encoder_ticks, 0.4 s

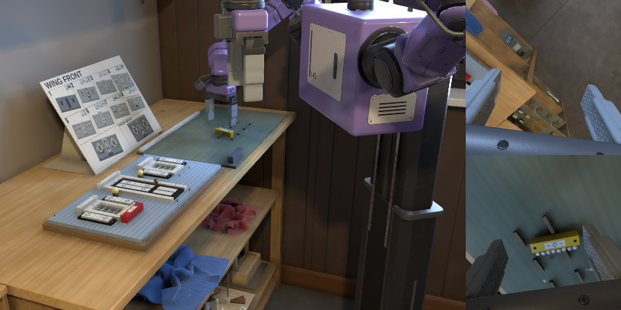R joints 46 118 100 124 73 63 -46, 267 -509 76, 1 0 -100, 59 -81 0, 88. L joints 165 62 41 113 -14 -121 81, 401 300 396, 0 0 -100, 0 100 0, 94. Torso joints 823. Base. Camera 610 1091 600, -22 -90 -37, -97 24 -1
2569,3395,3185,3461,2881,2767,1527,88,3920,2750,2510,3339,1888,669,2974,94,823,0,0,2048

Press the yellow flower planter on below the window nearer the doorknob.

2565,3421,3160,3429,2922,2737,1455,88,3918,2752,2509,3342,1883,672,2973,94,825,0,0,2048
